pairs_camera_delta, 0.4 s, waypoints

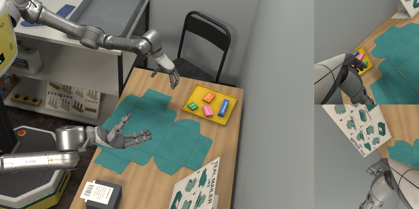R -64 77 1215, 84 -50 -20, 50 55 67, 104, tips 9 -10 133, 25 112 135, 7 113 135, -11 113 131. L 29 -119 1834, -16 65 75, -89 -42 17, 104, tips 9 10 133, 25 -112 135, 7 -113 135, -11 -113 131. Base. Camera 2137, 5 -69 -72

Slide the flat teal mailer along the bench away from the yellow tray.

R: position x=+16 y=+49 z=-10 rotation rx=+77.3 ry=+18.0 rz=+8.7 thumb thumb_x=+0 thumb_y=+0 thumb_z=+0 index index_x=+0 index_y=+0 index_z=+0 ring ring_x=+0 ring_y=+0 ring_z=+0 | L: position x=+0 y=+0 z=+1 rotation rx=-0.4 ry=-0.5 rz=-0.3 | base forward=+0 left=+0 turn_left=+0.0
